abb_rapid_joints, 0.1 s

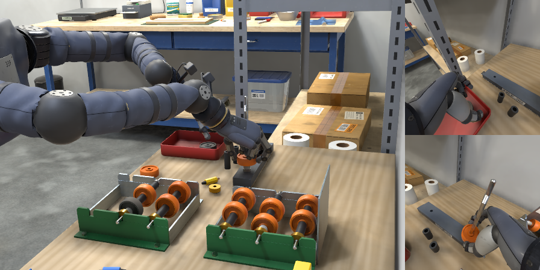R joints 83 13 -91 69 61 -47 71, 679 68 65, -2 39 -92, 100 7 0, 41, tips 15 19 124, 24 74 125, 6 75 125, -10 43 56, -22 42 51. L joints 78 51 -88 116 35 -87 132, 581 230 69, 37 -25 -89, -56 -83 0, 39, tips 14 -10 124, 15 -84 125, 6 -44 73, -10 -39 63, -22 -39 56. Torso joints 625. Base. Camera 805 -1070 523, -19 92 -33, 98 18 -4
T_ROB_R: MoveAbsJ [83.2,12.5,-91.4,69.0,61.3,-47.3,71.0], vmax, fine, tool0;
T_ROB_R: g_MoveTo 41.0;
T_ROB_R: Set_thumb [14.9,18.6,124.1];
T_ROB_R: Set_index [24.0,73.9,125.3];
T_ROB_R: Set_middle [6.0,75.4,124.9];
T_ROB_R: Set_ring [-10.3,42.7,56.0];
T_ROB_R: Set_little [-22.0,42.1,51.1];
T_ROB_L: MoveAbsJ [77.5,51.2,-87.8,115.6,35.1,-87.4,132.0], vmax, fine, tool0;
T_ROB_L: g_MoveTo 38.6;
T_ROB_L: Set_thumb [14.4,-10.1,124.4];
T_ROB_L: Set_index [14.7,-83.6,125.5];
T_ROB_L: Set_middle [6.0,-43.7,73.3];
T_ROB_L: Set_ring [-9.7,-39.5,63.3];
T_ROB_L: Set_little [-21.6,-38.8,56.4];
Set_torso [625.5];
Set_base [0.0,0.0,0.0];

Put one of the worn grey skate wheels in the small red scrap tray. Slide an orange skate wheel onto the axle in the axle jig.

T_ROB_R: MoveAbsJ [83.3,12.5,-91.4,68.9,61.4,-47.3,71.0], vmax, fine, tool0;
T_ROB_R: g_MoveTo 26.1;
T_ROB_R: Set_thumb [16.1,30.1,122.2];
T_ROB_R: Set_index [23.6,67.4,124.4];
T_ROB_R: Set_middle [6.6,69.9,123.7];
T_ROB_R: Set_ring [-10.5,43.0,55.7];
T_ROB_R: Set_little [-21.3,41.2,50.8];
T_ROB_L: MoveAbsJ [78.2,52.9,-87.3,112.8,37.0,-75.9,120.1], vmax, fine, tool0;
T_ROB_L: g_MoveTo 38.8;
T_ROB_L: Set_thumb [14.4,-9.3,124.4];
T_ROB_L: Set_index [14.7,-83.9,125.5];
T_ROB_L: Set_middle [6.0,-43.8,73.8];
T_ROB_L: Set_ring [-9.7,-39.5,65.3];
T_ROB_L: Set_little [-20.6,-38.8,58.4];
Set_base [0.1,0.0,0.0];
